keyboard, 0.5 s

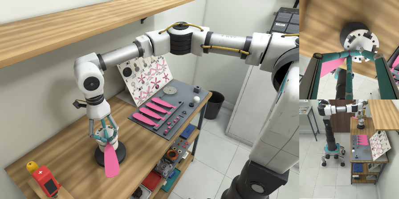R -174 587 495, 4 100 3, 68 -5 73, 4, tips 0 -7 199, 8 4 199, -8 5 200. Base. Camera 1544, 0 61 79, 100 0 0

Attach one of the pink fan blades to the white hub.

> r6 z14 thumb 0 -18 5 index 19 10 6 middle -20 11 6
